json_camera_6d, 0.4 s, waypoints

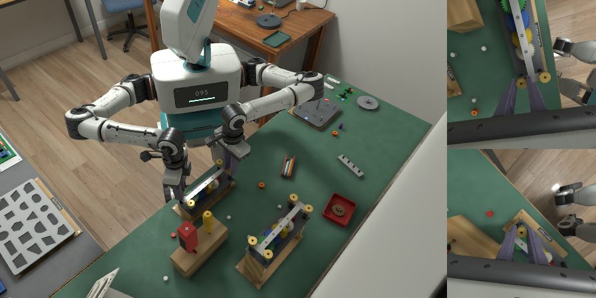R -147 147 1079, -2 65 76, 13 -75 65, 24. L 24 72 1148, -2 65 76, -64 -59 49, 24. Base. Camera 1029, 2 -65 -76
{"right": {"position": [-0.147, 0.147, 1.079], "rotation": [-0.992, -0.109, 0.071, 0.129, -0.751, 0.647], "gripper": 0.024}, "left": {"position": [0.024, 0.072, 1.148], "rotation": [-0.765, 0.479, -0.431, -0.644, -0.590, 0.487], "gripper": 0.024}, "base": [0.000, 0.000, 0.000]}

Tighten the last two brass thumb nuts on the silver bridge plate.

{"right": {"position": [-0.147, 0.147, 1.079], "rotation": [-0.452, -0.682, 0.575, 0.892, -0.333, 0.306], "gripper": 0.000}, "left": {"position": [0.024, 0.072, 1.148], "rotation": [-0.963, -0.218, 0.159, 0.269, -0.729, 0.630], "gripper": 0.000}, "base": [0.000, 0.000, 0.000]}
